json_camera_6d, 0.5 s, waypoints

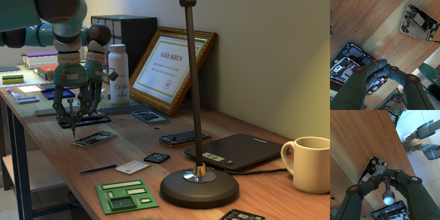R -247 20 1229, 3 97 24, -100 3 -1, 4, tips 0 -11 144, 12 10 146, -12 11 146. L -242 0 1399, -17 98 0, -34 -6 -94, 0, tips 0 5 145, 12 -3 147, -12 -5 146. Base. Camera 391, -2 -97 -25
{"right": {"position": [-0.247, 0.020, 1.229], "rotation": [0.016, 0.242, -0.970, -1.000, 0.030, -0.009], "gripper": 0.004, "thumb": [0.000, -0.011, 0.144], "index": [0.012, 0.010, 0.146], "middle": [-0.012, 0.011, 0.146]}, "left": {"position": [-0.242, 0.000, 1.399], "rotation": [0.923, 0.164, -0.347, -0.342, -0.057, -0.938], "gripper": 0.000, "thumb": [0.000, 0.005, 0.145], "index": [0.012, -0.003, 0.147], "middle": [-0.012, -0.005, 0.146]}, "base": [0.000, 0.000, 0.000]}

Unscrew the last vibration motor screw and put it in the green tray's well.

{"right": {"position": [-0.248, 0.021, 1.228], "rotation": [-0.839, 0.152, -0.522, -0.544, -0.191, 0.817], "gripper": 0.000, "thumb": [0.000, 0.010, 0.134], "index": [0.012, -0.005, 0.139], "middle": [-0.012, -0.007, 0.138]}, "left": {"position": [-0.242, 0.001, 1.399], "rotation": [0.923, 0.165, -0.347, -0.342, -0.058, -0.938], "gripper": 0.000, "thumb": [0.000, 0.003, 0.144], "index": [0.012, -0.001, 0.146], "middle": [-0.012, -0.004, 0.145]}, "base": [0.000, 0.000, 0.000]}
